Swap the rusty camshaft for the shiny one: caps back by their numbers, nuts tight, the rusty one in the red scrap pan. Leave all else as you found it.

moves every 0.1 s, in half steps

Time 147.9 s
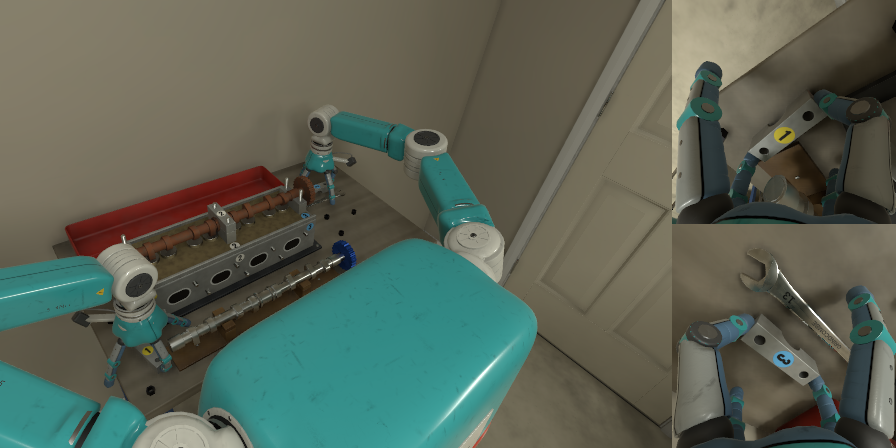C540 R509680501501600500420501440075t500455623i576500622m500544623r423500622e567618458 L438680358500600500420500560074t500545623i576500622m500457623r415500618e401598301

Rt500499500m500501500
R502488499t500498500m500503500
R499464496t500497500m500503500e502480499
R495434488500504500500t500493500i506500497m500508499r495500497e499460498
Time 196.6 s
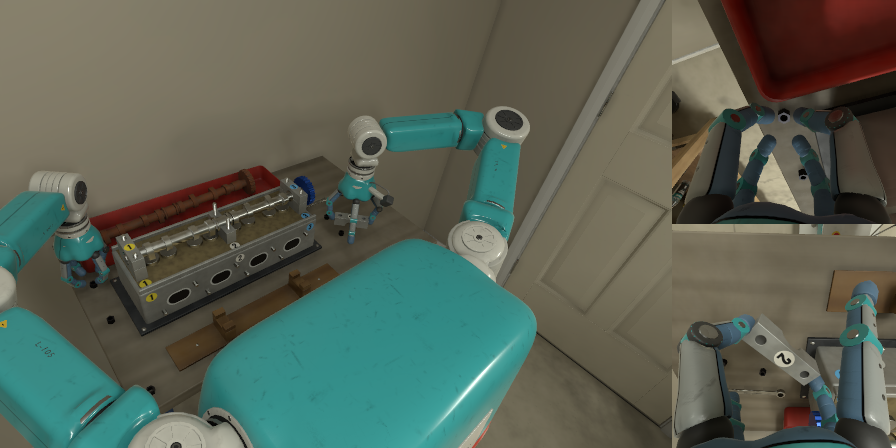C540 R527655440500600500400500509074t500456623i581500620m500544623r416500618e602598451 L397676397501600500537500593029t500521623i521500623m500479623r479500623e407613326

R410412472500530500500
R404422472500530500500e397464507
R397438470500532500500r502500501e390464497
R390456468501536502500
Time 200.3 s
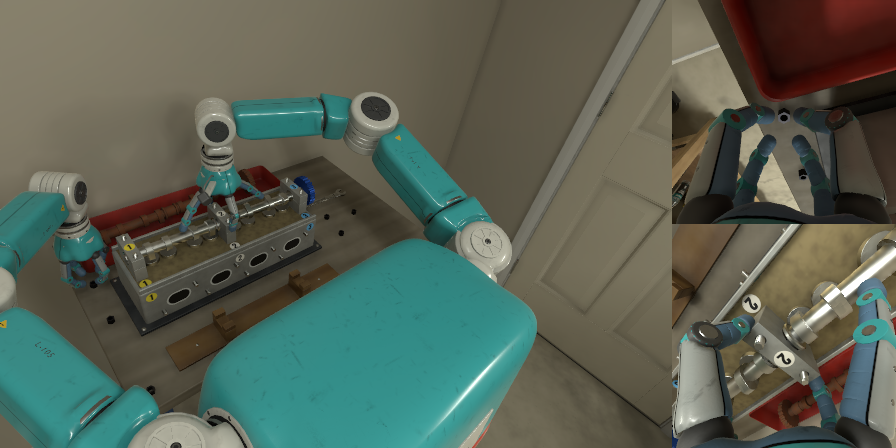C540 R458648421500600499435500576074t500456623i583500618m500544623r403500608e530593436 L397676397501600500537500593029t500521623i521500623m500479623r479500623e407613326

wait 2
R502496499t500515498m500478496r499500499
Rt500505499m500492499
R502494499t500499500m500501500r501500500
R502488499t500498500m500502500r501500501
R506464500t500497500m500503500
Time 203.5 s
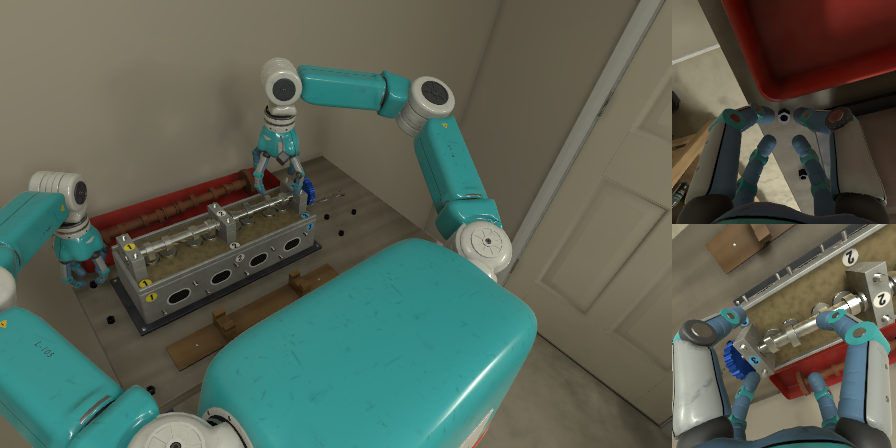C540 R488632437500600500416500554085t500448623i546500623m500546623r456500623e557586448 L397676397501600500537500593029t500521623i521500623m500479623r479500623e407613326

R590514544500472500500t500508500i488500500m500488500r512500500
R589514542500470500500t500509500i488500500m500488500r512500500e592514518
R589514542499470498500t500509500i488500500m500488500r512500500e591514511
R589516542499472498500t500511500i488500500m500488500r512500500e589516505
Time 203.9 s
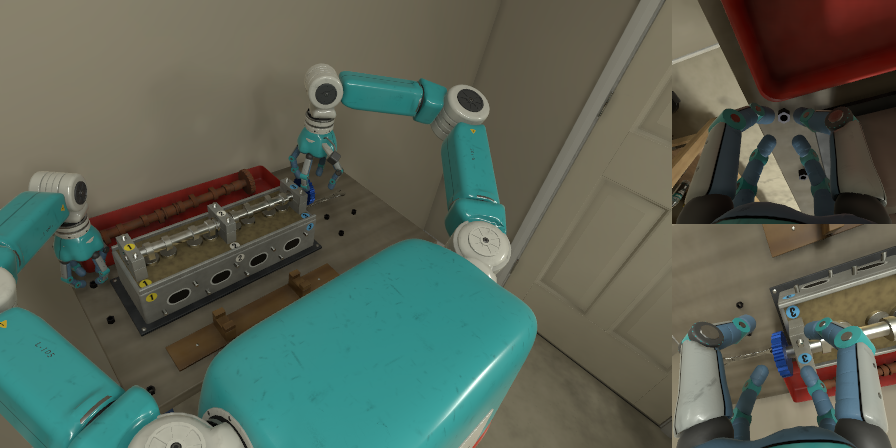C540 R507636447500600499406500535061t500458623i532500623m500532623r469500623e577590452 L397676397501600500537500593029t500521623i521500623m500479623r479500623e407613326

R585528540500474500500t500512500i488500500m500487500r511500500 Le501494502
R577540537502476499500t500512500i495500500m500494500r506500500
R559560529502480499500t500512500i494500500m500494500r505500500
R544580520500486500500t500505500i497500499m500497499r503500499
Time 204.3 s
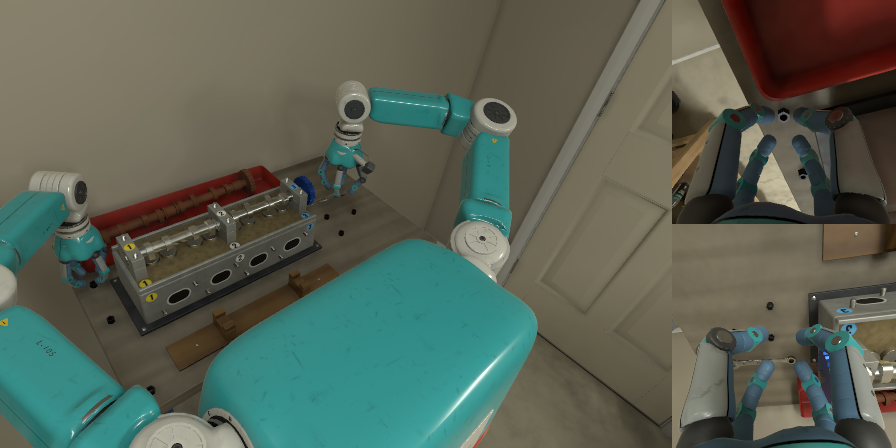C540 R522647454500600500402500519037t500473623i524500623m500523624r477500623e593595452 L397676397501600500537500593029t500521623i521500623m500479623r479500623e407612326

R530592514500490500500t500505498i489500497m500489497r510500497
R522594510500494500500t500504500i498500500m500499500r501500500
R514590507500496500500t500505498i495500498m500495498r505500498
R510582505500498500500t500510496i489500494m500488494r512500494
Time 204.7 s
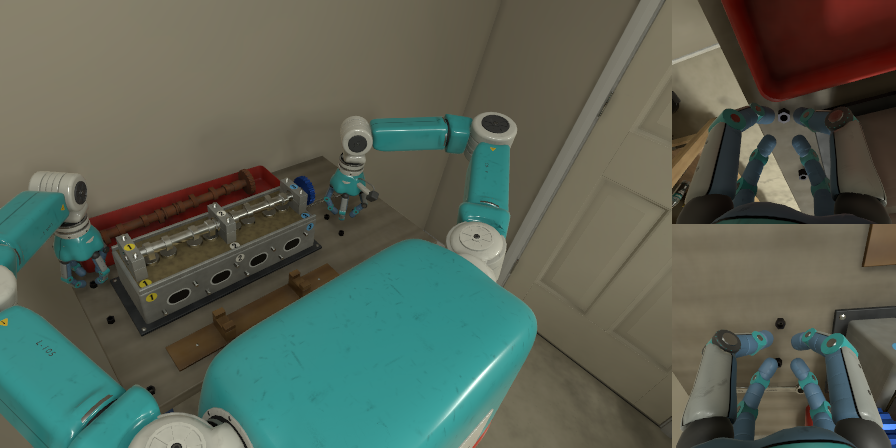C540 R526667456500600500401500514027t500478622i518500622m500518622r483500622e598603453 L397676397501600500537500593029t500521623i521500623m500479623r479500623e407612326

R507564502500498500500t500500501i501500500m500501500r499500500e497520505
R506542500t500504499i495500498m500495498r505500498e497508503
R504520499t500497503i508500504m500509504r491500504e498504501
R502504499
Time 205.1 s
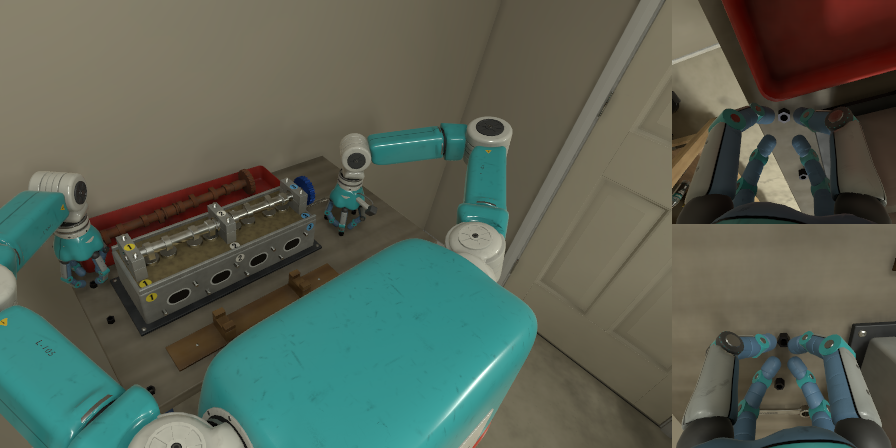C540 R527676457500600500401500514022t500480622i516500621m500516621r484500621e598605454 L397676397501600500537500593029t500521623i521500623m500479623r479500623e407612326

hold
Rr496500501
hold
hold
R502506499500496500500t500506500i496500500m500495500r505500500 L500504500t500496500i495500500m500505500r505500500
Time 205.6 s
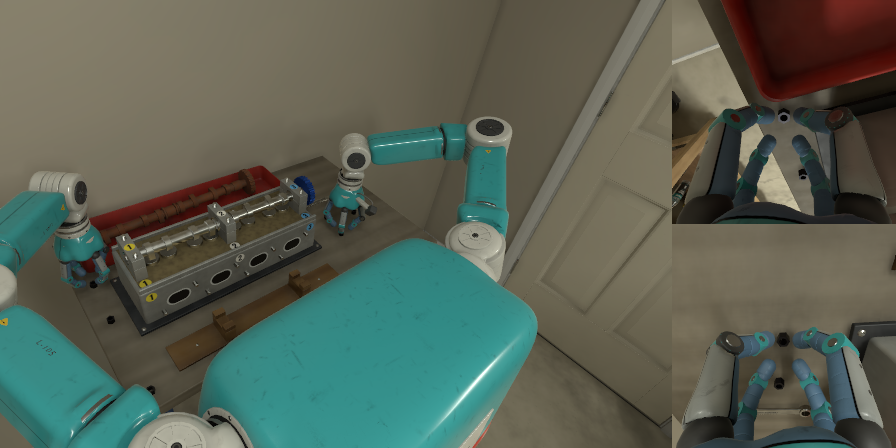C540 R527676457500600500401500513029t500479623i520500623m500521623r479500623e598605454 L397676397501600500537500593028t500521623i521500623m500479623r479500623e407612326

R502514499500494500500r505500500 L500514500501502502500
R502520499500494500500t500506500i495500500m500495500 L502520499t500496500i495500500m500505500r505500500
R502520499t500506500i495500500m500495500r505500500 L502520499t500496500i495500500m500505500r505500500
R503516497502498499500t500506500i495500500m500495500r505500500 L502516499t500496500i495500500m500505500r505500500
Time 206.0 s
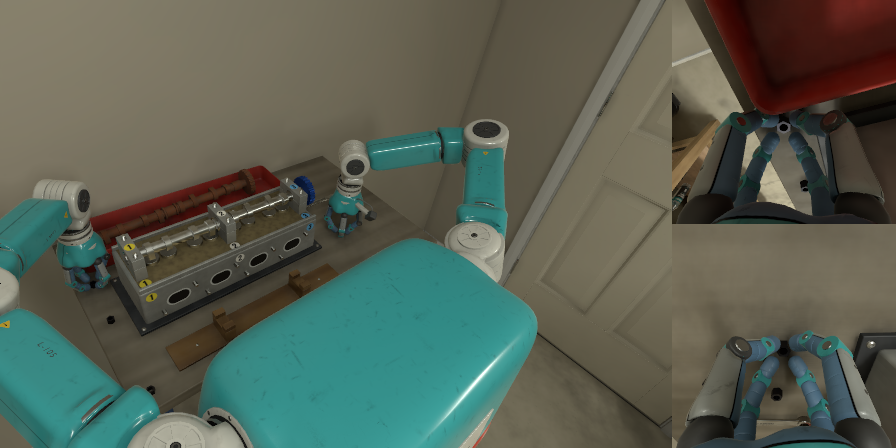C540 R527681457500600500400500510015t500487624i515500623m500515623r485500623e597607454 L397680397500600501538499593018t500516623i515500623m500485623r485500623e407614326

R502510499t500506500i495500500m500495500r505500500 L500508500t500496500i495500500m500505500r505500500
R502504499t500506500i495500500m500494500r505500500 L500502500t500496501i494500500m500506500r506500500
Rt500501499i497500500m500499499 L502500499t500496501i494500500m500506500r506500500
Rt500504497i495500497m500493496r505500497 Lt500499499i497500498m500503498r503500498
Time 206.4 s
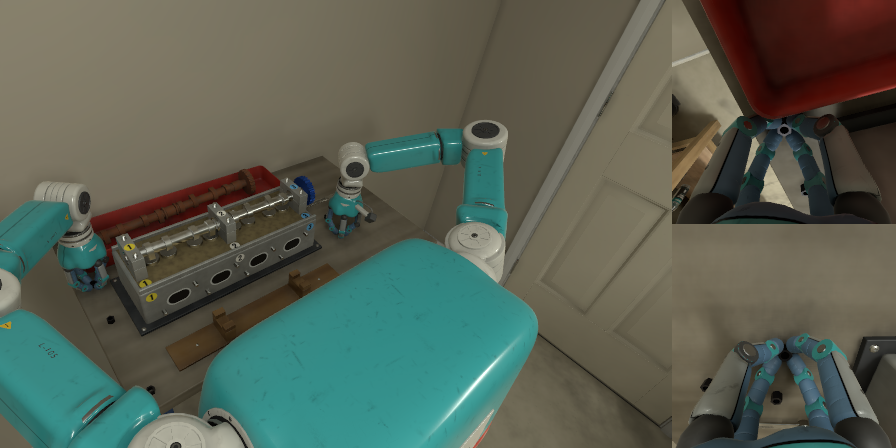C540 R527681456500600500400500510011t500490624i513500624m500514624r488500624e597608455 L397681397500600501537499593011t500513624i512500625m500489625r488500625e407615326

Rt500506496i493500496m500491495r507500496 Lt500496497i492500495m500508495r508500495
hold
Rt500505498m500492497 Lm500507496r507500496
L502500499m500506497
R502494499 L502496499
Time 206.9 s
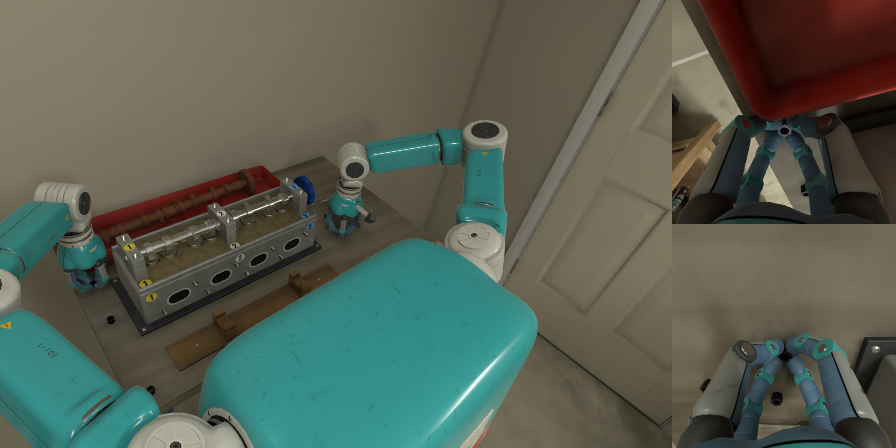C540 R527682457500600500400500510009t500490623i512500623m500513623r488500623e597608455 L396681397500600501537499593010t500513623i512500623m500489623r489500623e407615326

R499474498 L502476499
R497450497500498500500 L502452499
R495426494500490500500 L502428499500494500500
R491414489500482500500 L504416499500488500500
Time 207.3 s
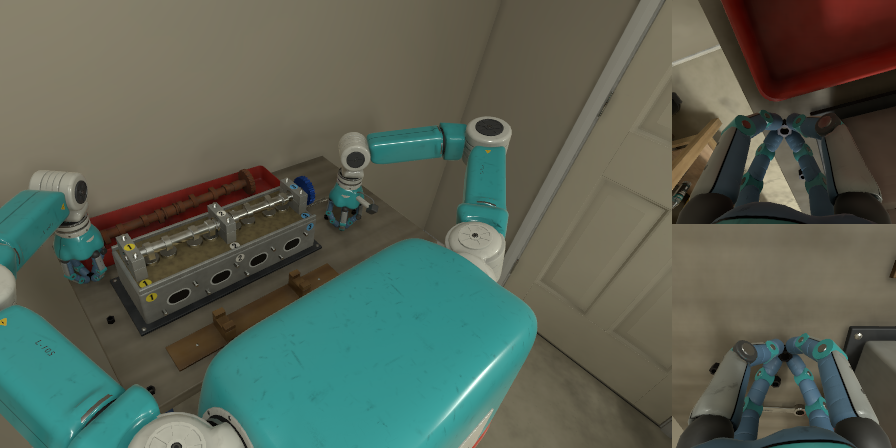C540 R526673456501600500400501506009t500490623i512500623m500513624r488500623e597605454 L397673397500600500536500593010t500513623i512500623m500489623r489500623e407611326

R485408489500480500500 L507410499500478500500
R481410487500478500500 L511412498500470500500
R473418481500468500500 L511414498500464500500
R468428475500456500500e467472499 L511422498500460500500
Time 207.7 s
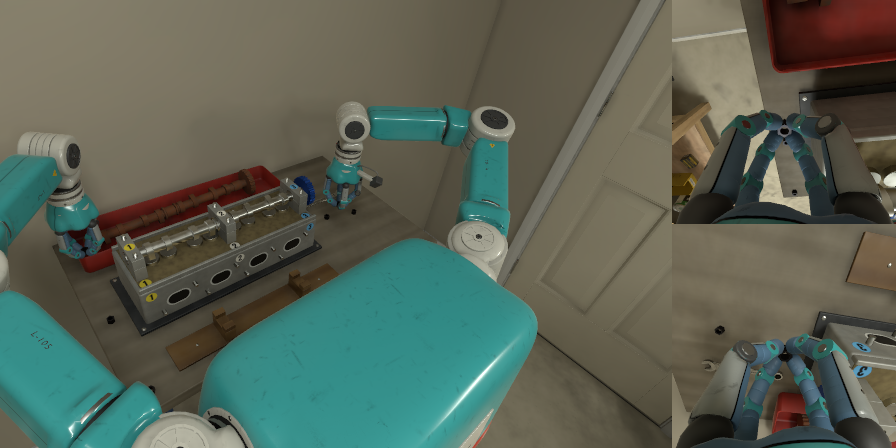C540 R522654453500600500401500488009t500490623i512500623m500513624r488500623e594599453 L398654397500600500516500599010t500513623i512500623m500489623r489500623e409601325

R460438471500440500500 L514444498500448500500
R451442468500428500500 L519466497500436500500
R446448465500424500500 L521476497500430500500
R445454463500422500500 L521478497500426500500
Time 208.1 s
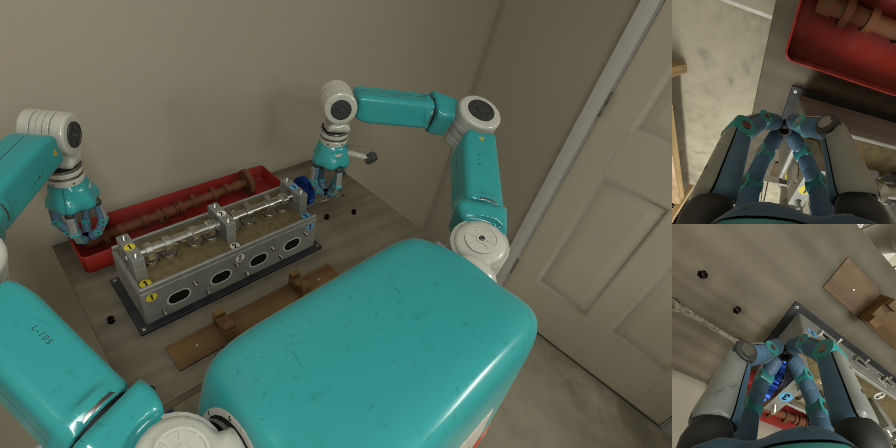C540 R511642447500600500419500442009t500490623i512500623m500513624r488500623e583595454 L402646397500600500472500596010t500513623i512500623m500489623r489500623e410596325

R446468462500422500500 L521476497500424500500
R446482462500424500500e438494498 L523476499500424500500e511476498
R443490462500422500500e435498495 L523476499502424499500
R443494462500420500500e435506495 L523476496502424499500
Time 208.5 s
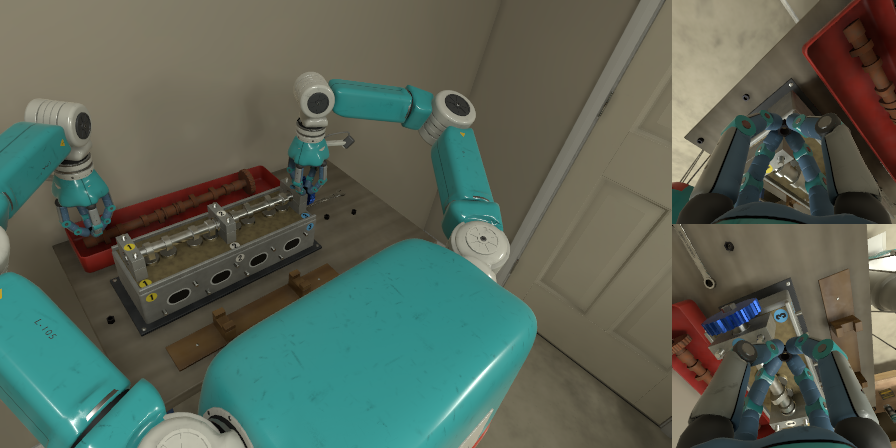C540 R499637439500600500464500407009t500490623i512500623m500513624r488500623e569594453 L406641397500600500425500566010t500513623i512500623m500489623r489500623e412591324

R443496462500422500500e435508492 L520478496500424500500
R443496462500422500500e434506488 L521478497500424500500
R443494462500420500500e434506485 L523484499500424500500
R442494460500420500500e435508482 L521488497500424500500
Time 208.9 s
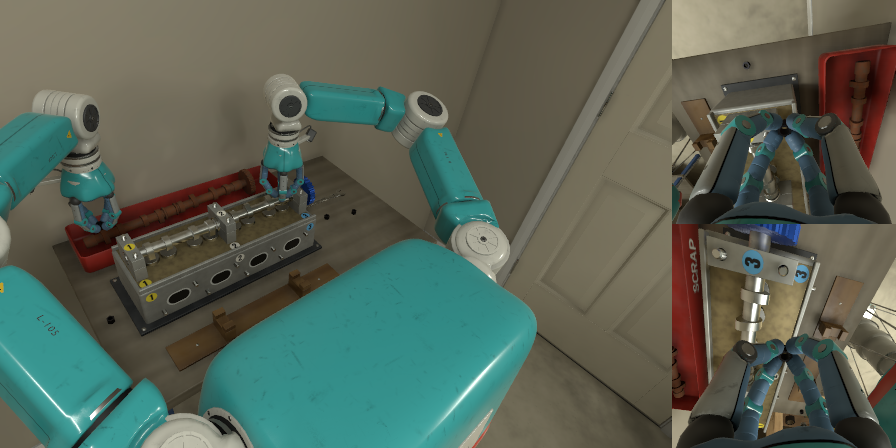C540 R487637431501600500523500403009t500490623i512500623m500513624r488500623e555596451 L411638397500600500401500516010t500513623i512500623m500489623r489500623e414587324

R442494460498420501500e436506478 L521492497500424500500t500496497i493501497r506501497
R443496462498420501500 L521492497502424499500
R443494462501420502500 L521492497502424499500
R443494462501422502500 L521492497500424500500
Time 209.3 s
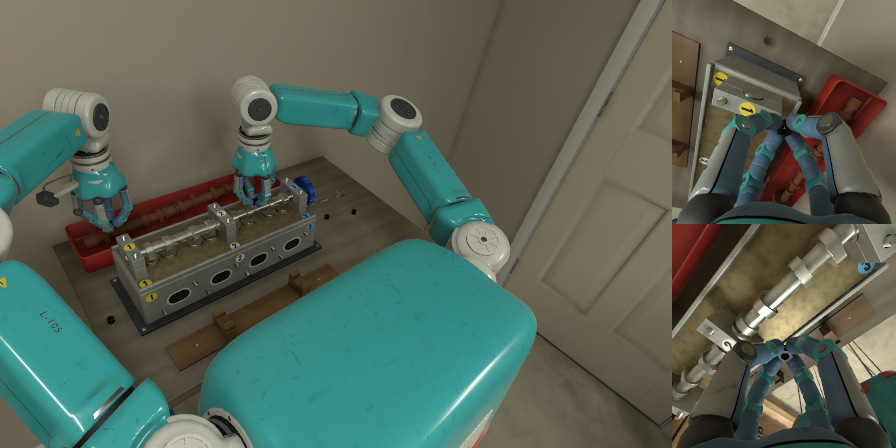C540 R474637423500600500573500432009t500490623i512500623m500513624r488500623e541597446 L415636396500600500408500460010t500513622i512500623m500489623r489500623e415584323

R449494465500430500500i494501497m500491496r506501497 L521494497500430500500
R457496471500440500500 L520494499500438500500
R470500478500454500500t500504498i494501497r506501497 L514498498500452500500
R481504484501470502500i494501497r506501497 L509502498500468500500
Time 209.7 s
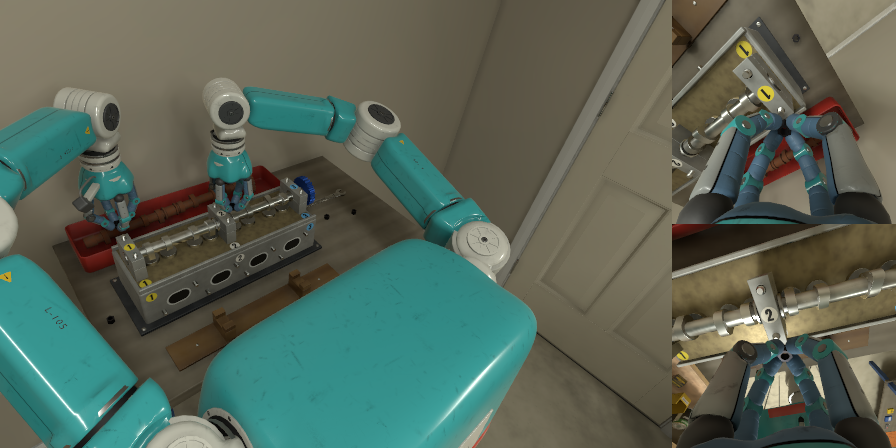C540 R464636417501600500596499471009t500490623i512500623m500513624r488500623e531599439 L419636396500600500435500424010t500513622i512500623m500489623r489500623e417581323

R491502492501486502500i494501497r506501497 L506500498500484500500
Ri494501497r506501497
Ri494501497r506501497
Ri494501497r506501497
R502498499t500506497i492501496m500489494r508502496 L500498500t500495498i491501495m500508496r508501496
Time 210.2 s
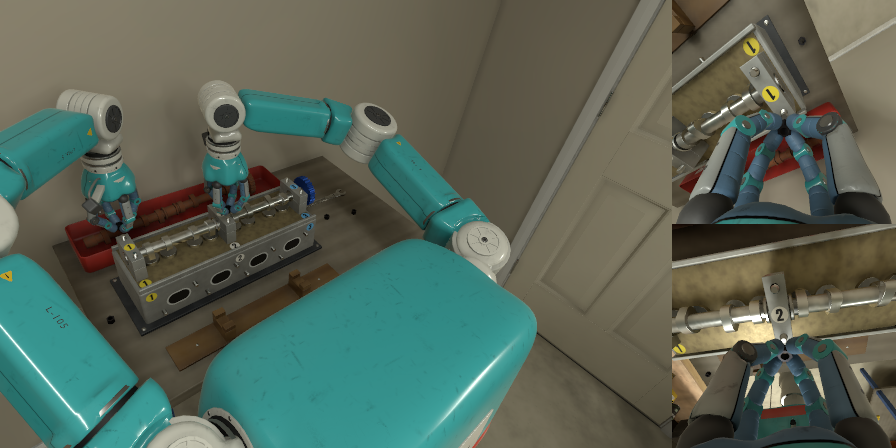C540 R463637416500600500597500477009t500490623i512500623m500513624r488500623e530599439 L419637396500600500441500419010t500513622i512500623m500489623r489500623e417581323

R502504499t500509495i487502493m500484491r513502493e500496500 L500506500t500491496i486501492m500513493r513501493
R502512499t500510494i486502492m500483490r514502492 L503512500i485501492m500514492r514501493
R502516499i486502492r514502492 L503516500i485501492r514501493
R500518500i486502492r513502492 L502518499i485501492m500514492r514501493
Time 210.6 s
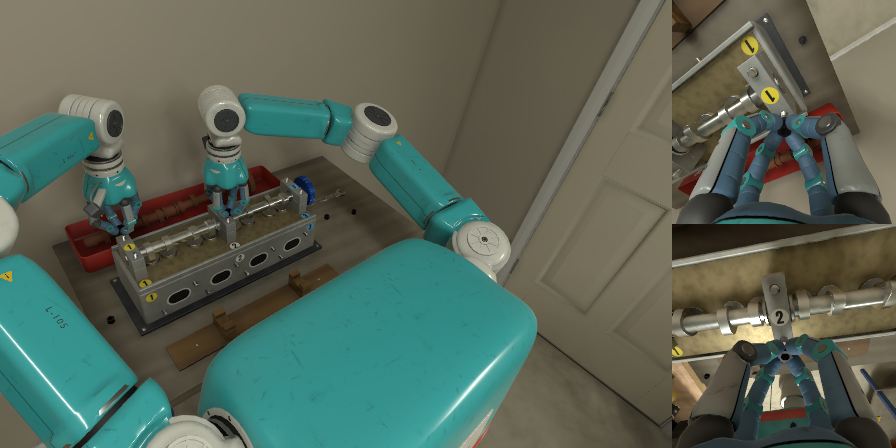C540 R463640416500600500597500477008t500491623i511500623m500512623r489500623e530600439 L419639396500600500441500420009t500512622i511500623m500489623r489500623e417582324

R500514500498502501500t500509495i487502492r513502492 L502514499t500491495i485501492r514501492
R502510499500504500500i487502492r513502492 L502510499i485501492r514501492
R503504497500504500500i487502493r513502493 L502504499
R503502497500508500500i487502493r513502493 L502502499
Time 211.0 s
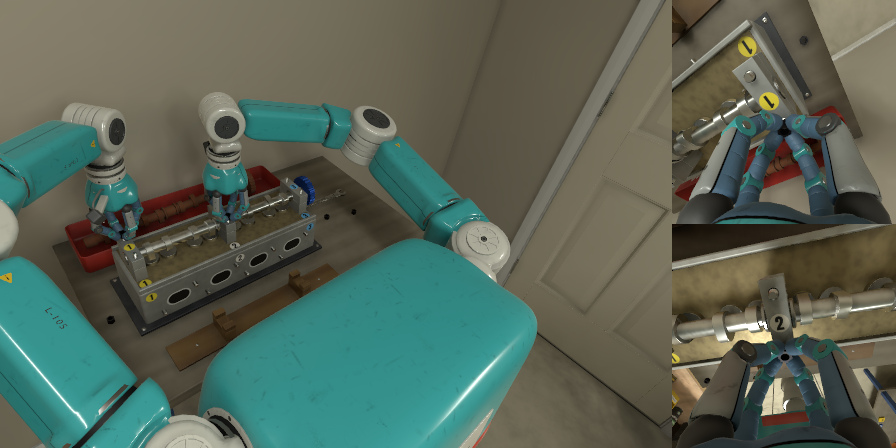C540 R462642416500600500597500475008t500491623i511500622m500512623r489500622e530601440 L419642396500600499441500420009t500512622i511500623m500490623r489500623e416583324

R503500497500524500500i487502493r513502493
R503498497500546500500i487502493r513502493
R503498497500574500500i487502493r513502493
R503498497500598500500i487502493r513502493e504488499
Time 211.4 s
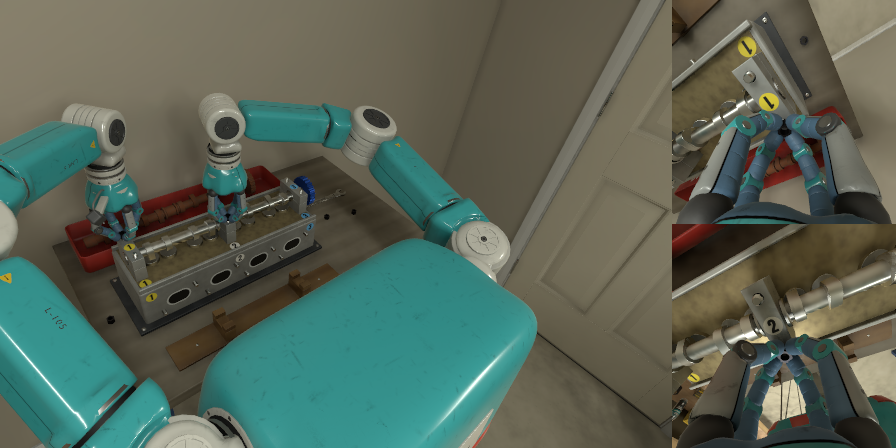C540 R462643416500600500583500445008t500491623i511500622m500512623r489500622e530601440 L419642396500600499441500420009t500512622i511500623m500490623r489500623e416583324

R503498497500612500500i487502493r513502493
R502498496500614500500i487502493r513502493
R502498496500612500500i487502493r513502493e503488497
R502498496498612501500i487502493r513502493
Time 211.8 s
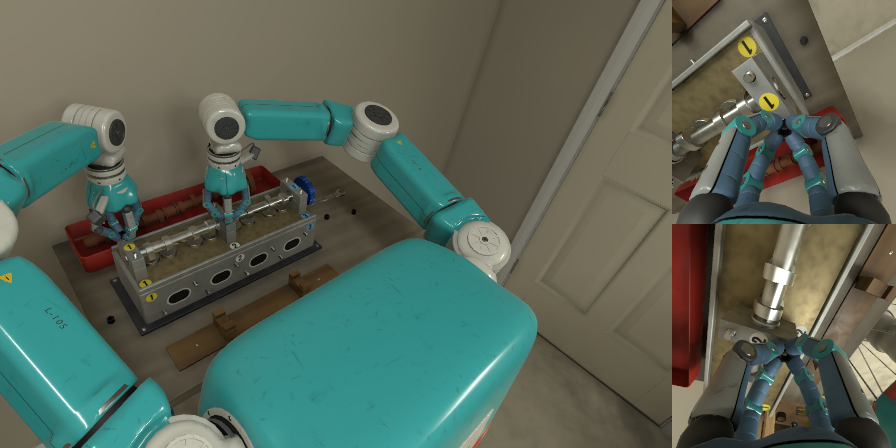C540 R463643416500600500516500401008t500491623i511500622m500512623r489500622e531598439 L419642396500600499441500420009t500512622i511500623m500490622r489500623e416583324

R500498494498614501500i487502493r513502493 Li485501492r513501493
R499498496500614500500i487502493r513502493e499482493 Li485501492r513501493
R499498496500612500500i487502493r513502493 Li485501492r513501493
R499498496501612502500i487502493r513502493 Li485501491r513501492
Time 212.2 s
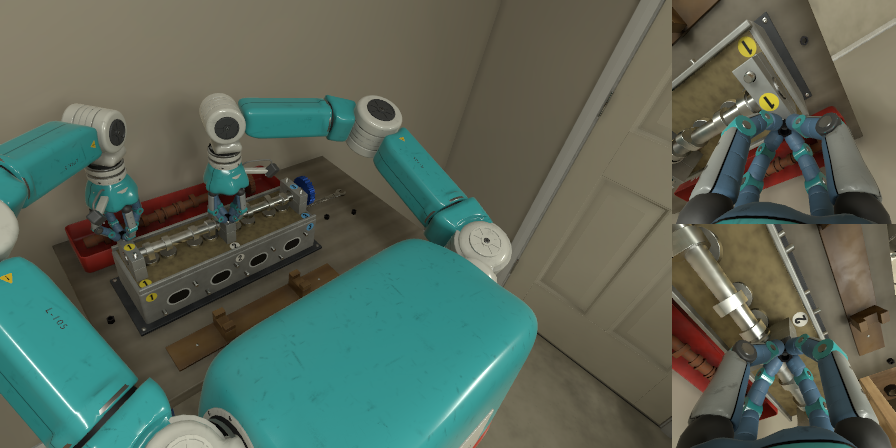C540 R463643416500600500437500422008t500491623i511500622m500512623r489500622e531595439 L419642396500600500441500420009t500512622i511500623m500490622r489500623e416583324

R497498497501612502500i487502493r513502493e503484495 Li485501491m501513493r514501492
R497498497500612500500i487502493r513502493 Li485501491m501513493r513501492
R499498498498614501500i487502493r513502493 Li485501492m501513493r513502493
R499498498500614503500i487502493r513502493e503482495 Li485502492m501513493r514502493
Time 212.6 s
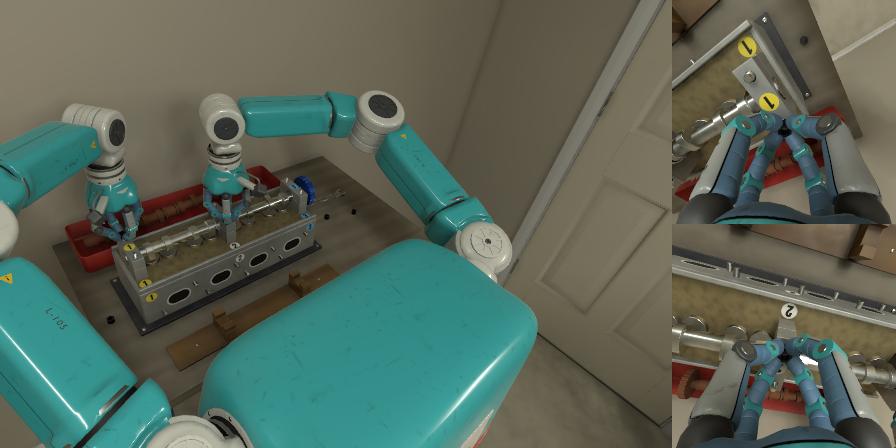C540 R463643416501600500400501494008t500491623i511500622m500512623r489500622e532592438 L419642396500600500441500420009t500512622i511500623m500490622r489500623e416583324

R497498500501614502500i487502493r513502493 Li485502492m501513493r513502493
R497498500500612500500i487502493r513502493 Li485502492m501513493r514502493
R497498500500612500500i487502493r513502493e502480490 Li485502492m501513493r514502492
R498498501501614502500i487502493r513502493 Li485502492m501513493r514502492
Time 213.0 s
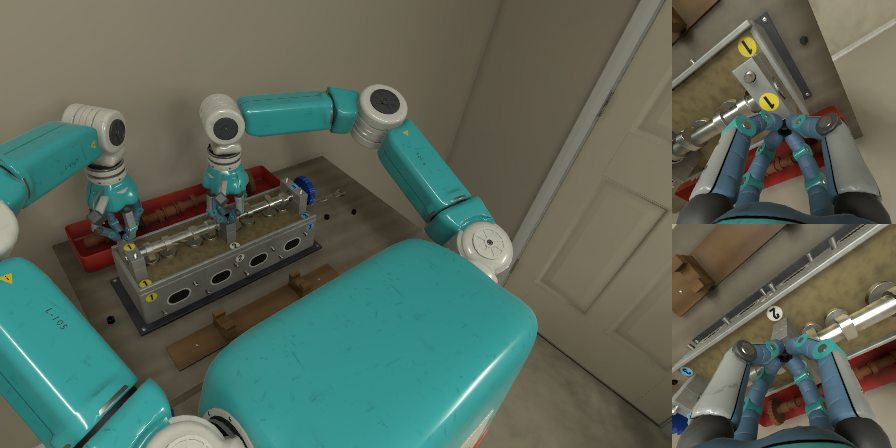C540 R463643415501600500429501570008t500491623i511500622m500512623r489500622e532588436 L419642396500600500441500420009t500512622i511500623m500490623r489500623e416583324

R498498501501614502500i487502493r513502493 Li485502491m501513493r514502492
R498498501501614502500i487502493r513502493e502478487 Li485502491m501513493r514502492
R500498500500614500500i487502493r513502493 Li485502491m501513493r514502492
R501498502500612500500i487502493r513502493 Li485502492m501513493r514502492
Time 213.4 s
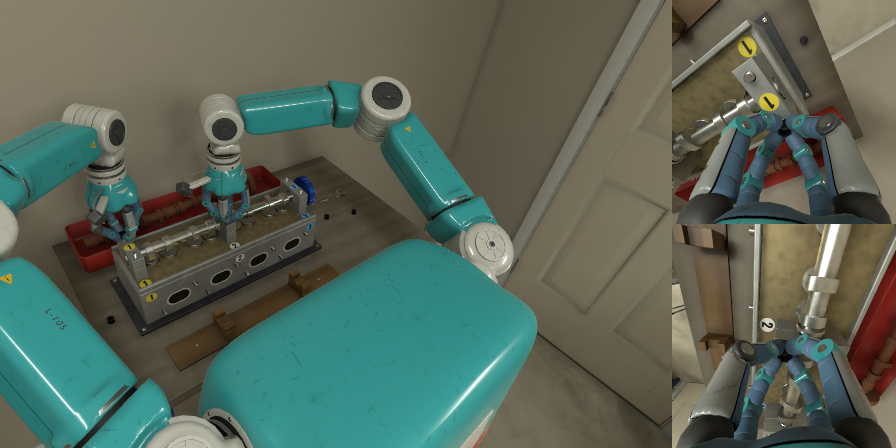C540 R463643415500600500505500600008t500491623i511500622m500512623r489500622e533584433 L419642396500600500441500420009t500512622i511500623m500490623r489500623e416583324

R501498502500612500500i487502493r513502493e504476486 Li485502492m501513493r514502492
R501498502501606502500i487502493r513502493 Li485502492m501513493r513502493
R503498500501566502500i487502493r513502493 Li485502492m501513493r513502493
R503498500500524500500i487502493r513502493 Li485502491m501513493r514502492
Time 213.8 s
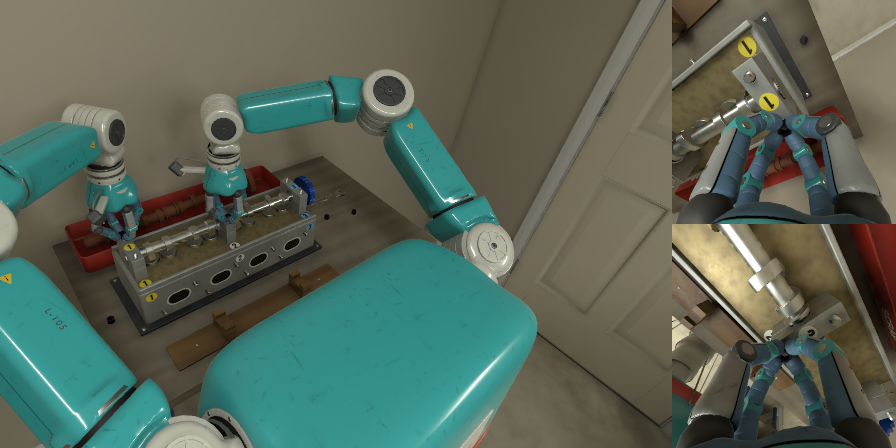C540 R463643416500600500568500574008t500491623i511500622m500512623r489500622e533579431 L419642396500600500441500420009t500512622i511500623m500490623r489500623e416583324

Ri487502493r513502493 Li485502491m501513493r514502492
Ri487502493r513502493 Li485502491m501513493r513502492
Rt500507496i490502495m500487493r510502495 Li485502492m501513493r513502493
R503498500500498500500t500502499i497501499m500495498r503501499 L502498499500502500500i485502492m501513493r513502493
R503498500500496500500t500499500i501500500m500501500r499500500 L502498499500504500500i485502492m501513493r513502493
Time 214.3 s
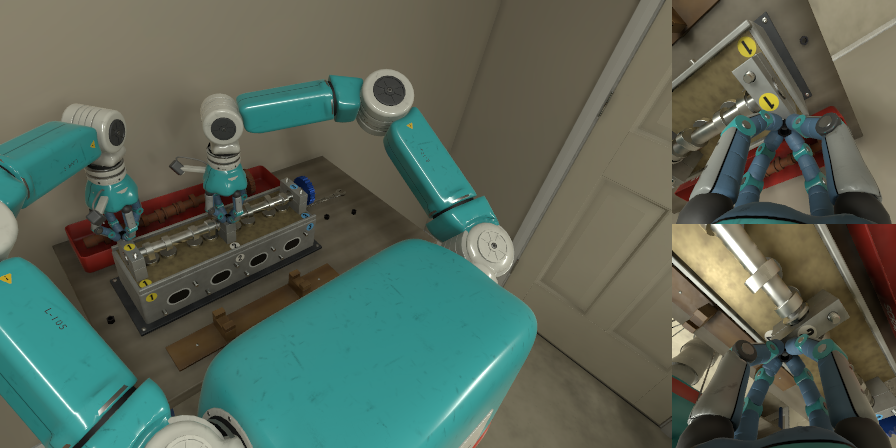C540 R463643416500600500569500572009t500490623i512500623m500512623r488500623e533579431 L419642396500600500440500420009t500512622i511500623m500490623r489500623e416583324

R503498500500494500500t500498500i502500500m500502500r498500500 L502498499500504500500i485502492m501513493r514502493
R502498499500490500500t500497500i503500500m500503500r497500500 L502498499500508500500i485502492m501513493r514502493
R502498499500478500500t500496500i504500500m500504500r496500500 L502498499500522500500i485502492m501513493r514502492
R502496499500460500500t500494500i505500500r495500500 L502498499500540500500i485502492m501513493r514502492
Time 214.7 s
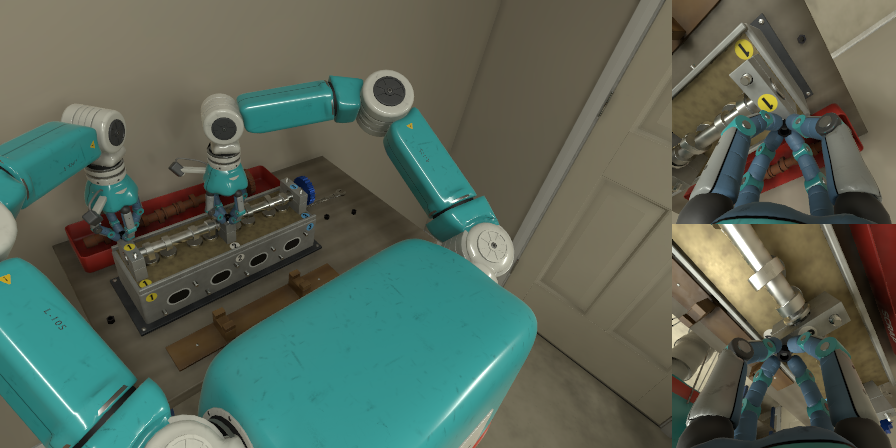C540 R463643416500600500562500578015t500487623i515500623m500515623r485500623e533580431 L419642396500600500434500425009t500512622i511500623m500490623r489500623e416583324

R502496499500430500500t500496500i502500500m500502500r498500500 L502498499500566500500i485502492m501513493r514502492
R502496499500406500500i501500500e498516510 L502498499500590500500i485502491m501513493r513502492
R502498499500396500500 L500498500501602502500i485502491m501513493r514502492
R502498499500394500500 L500498500501604502500i485502492m501513494r513502493
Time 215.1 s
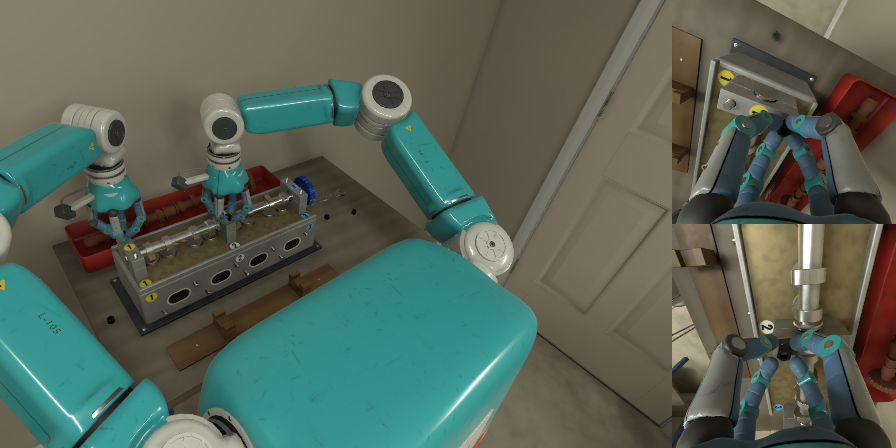C540 R463643416500600500504500600021t500483623i517500623m500517623r483500623e533584434 L419642396500600500403500477009t500512622i511500623m500490623r490500623e414586323

R502498499500394500500e498518510 L500498500500604500500i485502492m501513493r513502493e496510501
R500496500500392500500 L500498500498604501500i485502492m501513493r513502493
R500496500500392500500 L500498500498604501500i485502492m501513493r513502493
R500498500500394500500e499518508 L500498500500606500500i484502491m501513492r513502492
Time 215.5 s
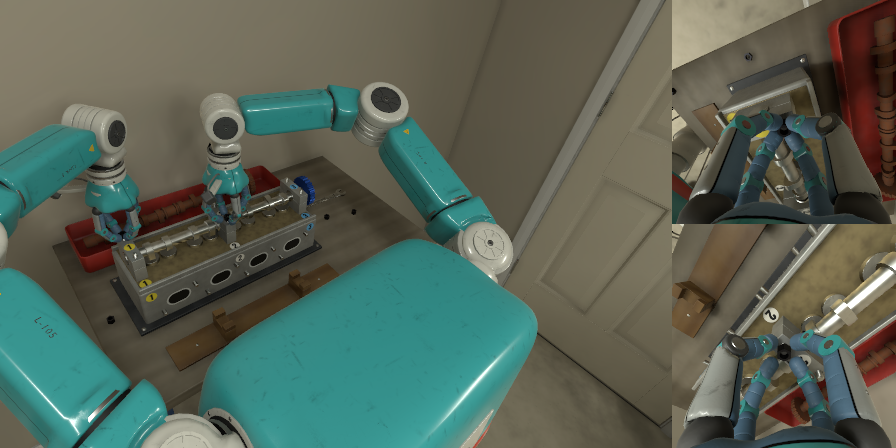C540 R463643416500600500431500573021t500483623i517500623m500517623r483500623e532588436 L419642396500600499414500551009t500512622i511500623m500490623r489500623e413589324

R502498499500394500500 L500498500500604500500i484502491m501513492r513502492
R500498497500392500500 L500498500501604502500i484502491m501513492r513502492
R502498499500392500500e497514505 L500498500500604500500i485502492m501513493r513502493
R500498500500394500500 L500498500500604500500i485502491m501513493r513502493
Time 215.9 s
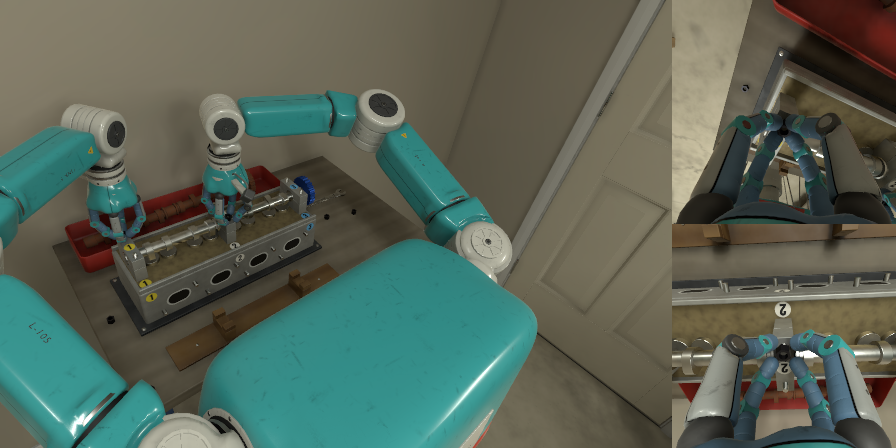C540 R463643416500600500400500502021t500483623i517500623m500517623r483500623e532592437 L419642396500600500474500597009t500512622i511500623m500489623r489500623e411592324

R502496499500394500500 L501498502500606500500i485502492m501513493r514502493
R502500499502394499500 L501498502500606500500i485502492m501513493r514502493
R500498500500394500500e497512503 L501498502500604500500i485502492m501513493r514502493
R502498499500394500500 L503498500500604500500i485502492m501513493r514502492
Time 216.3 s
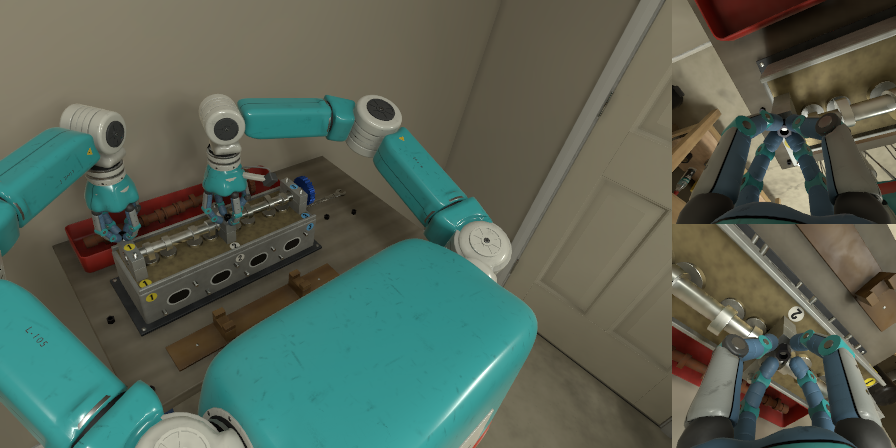C540 R463643416500600500428500431021t500483623i517500623m500517623r483500623e531595438 L419642396500600500550500587009t500512622i511500623m500489623r489500623e410595324

R503496500500392500500 L503498500500604500500i485502492m501513493r514502492
R502498499500392500500e497512503 L503498500500604500500i485502491m501513493r514502492
R502498499500394500500 L503498500500606500500i485502491m501513493r514502492
R502496499500394500500 L503498500500606500500i485502492m501513493r514502492e498506501
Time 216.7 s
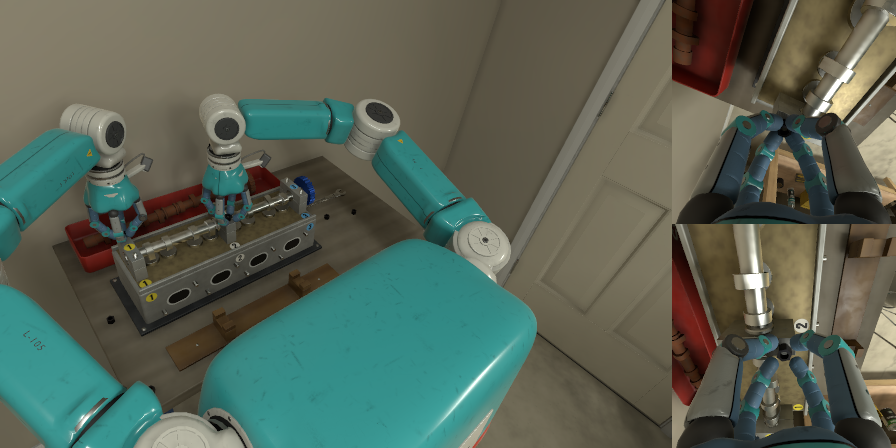C540 R463643416500600500499500400021t500483623i517500623m500517623r483500623e531598439 L419642396500600500596500527009t500512622i511500623m500489623r489500623e410598324

R502498499500392500500 L503498500500604500500i485502492m501513493r514502492
R502498499500392500500 L503498500500604500500i485502492m501513493r514502492
R502498499500394500500e494508500 L503498500500606500500i485502492m501513493r514502492
R502496499500394500500 L503498500500606500500i485502492m501513493r514502492
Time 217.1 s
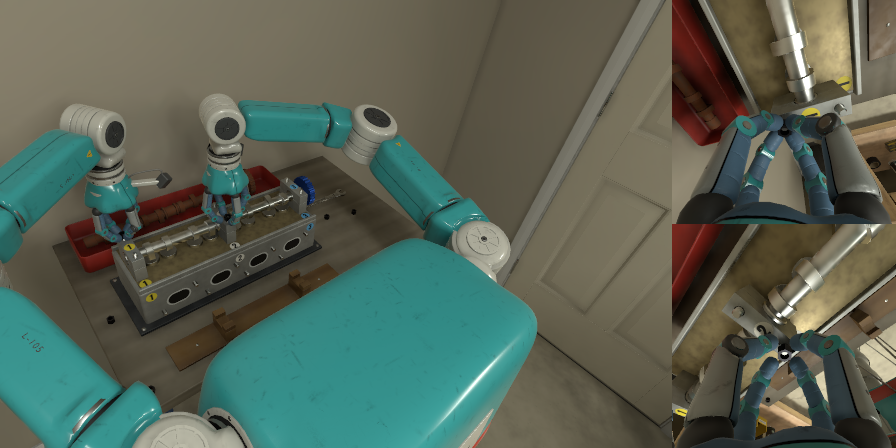C540 R463643416500600499571500429021t500483623i517500623m500517623r483500623e530601440 L419642396500600500588500452009t500512622i511500623m500489623r489500623e409599325

R502496499500394500500 L502498499498604501500i486502492m501513493r514502492
R503498500500400500500 L502498499498596501500i485502492m501513493r514502492
R500498500500436500500 L502498499500562500500i485502491m501513493r514502492
Li485502491m501513493r514502492
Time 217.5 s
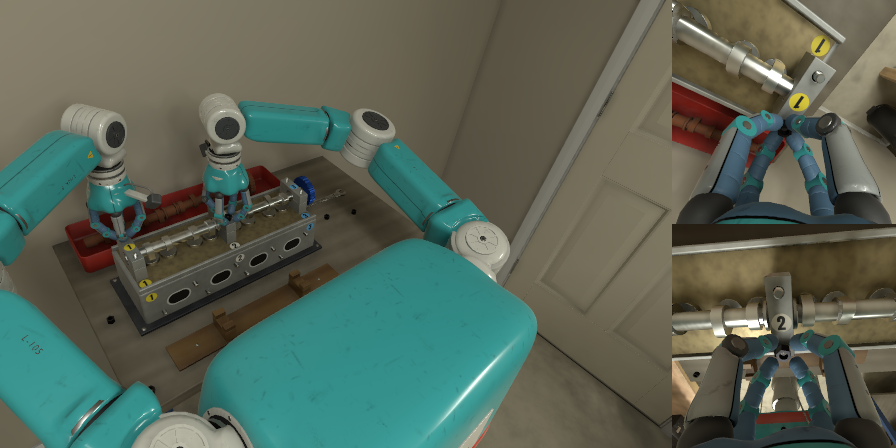C540 R463643416500600500599500488021t500483623i517500623m500517623r483500623e530603440 L419642396500600500541500409009t500512622i511500623m500489623r489500623e409601325

R502496499 Li485502492m501513493r514502492
R502496499501500502500 Li485502492m501513493r514502492
R502498499 L502498499500500500500i485502492m501513493r514502492
R502498499 Li485502492m501513493r514502492
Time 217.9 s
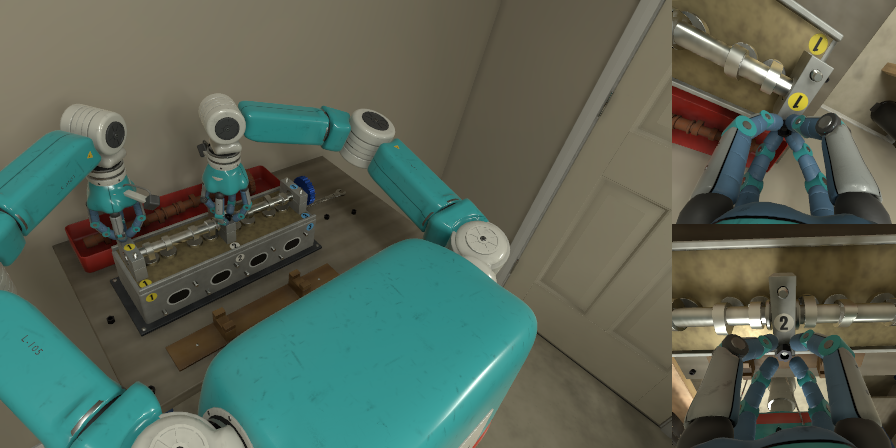C540 R463643416500600500599500489021t500483623i517500623m500517623r483500623e530603440 L419642396500600500540500408009t500512622i511500623m500489623r489500623e409601325

Rt500505500i497500500m500495500r504500500 Lt500493496i489502494m501510495r511502494
R502496499500502500500i496500500 L502498499500498500500t500498499i496501498m500503498r504501498
R502496499500504500500t500506500i496500500m500495500r505500500 L502498499500496500500t500501500i501500500m500499500r499500500
R503498497500506500500t500506500i496500500m500494500r505500500e503494500 L502498499500494500500t500502500i502500500m500498500r498500500
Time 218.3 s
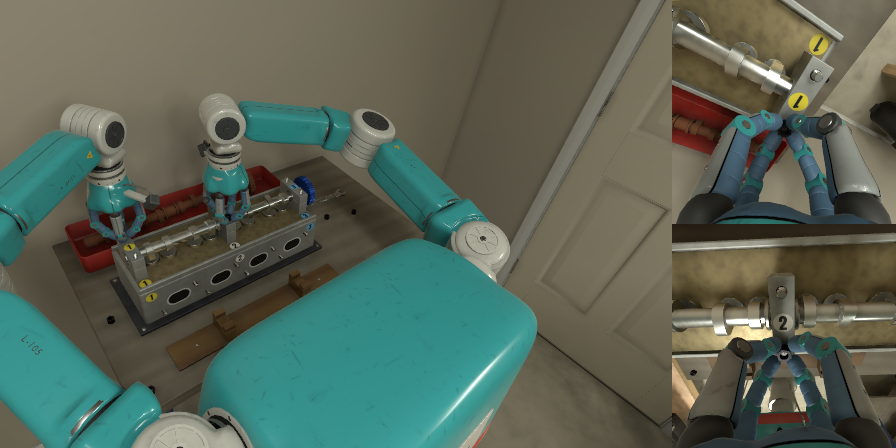C540 R463643416500600500599500488012t500488623i514500623m500513624r486500623e530603440 L419642396500600500541500409011t500513622i512500623m500488623r488500623e409601325

R503498497500510500500t500505500i495500500m500494500r505500500 L502498499500492500500t500503500i503500500m500497500r497500500
R502498499500524500500t500502499i499500500m500498499r501500500 L502498499500476500500t500503500m500497500
R503498500500544500500t500506496i493500496m500492495r507500496 L502496499500456500500t500502500i502500500r498500500
R502498499500574500500t500510494i488500493m500487492r512500493 L502496499500426500500i503500500m500497500r497500500e503488500
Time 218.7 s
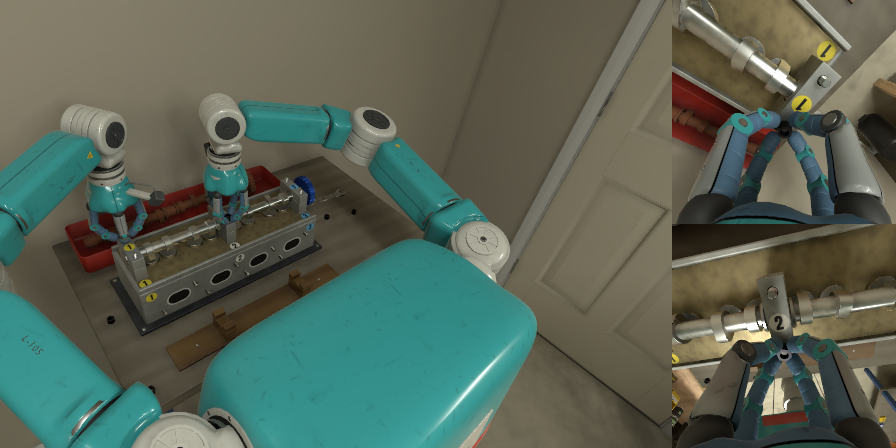C540 R463643416500600500595500469010t500489624i513500623m500512624r487500624e530602440 L419643396500600500557500418017t500516622i514500623m500486623r485500623e409601325

R502498499500598500500t500512493i485500491m500484490r515500491 L502496499500402500500
R502496499500610500500i487500492m500485491e504488499 L502496499501390502500t500501501m500498500
R502496499500614500500 L502496499501388502500
R503496497500614500500i487500493 L502496499502388499500
